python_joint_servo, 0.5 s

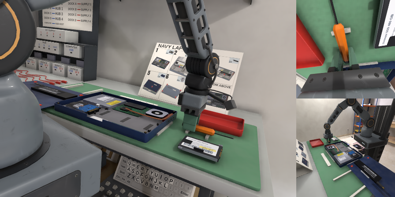R joints 11 44 97 0 39 -112, 535 -91 31, 0 0 -100, -98 -19 0, 18. Torso joints 540. Base. Camera -6 -317 257, 78 57 -27, 62 -78 12
arm.servo_j([0.190, 0.761, 1.692, 0.006, 0.688, -1.952])
arm.gripper.move(0.018)
torso.move(0.540)
base.move(0.000, 0.000, 0.000)

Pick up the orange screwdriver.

arm.servo_j([0.232, 0.690, 1.660, 0.298, 0.915, -2.185])
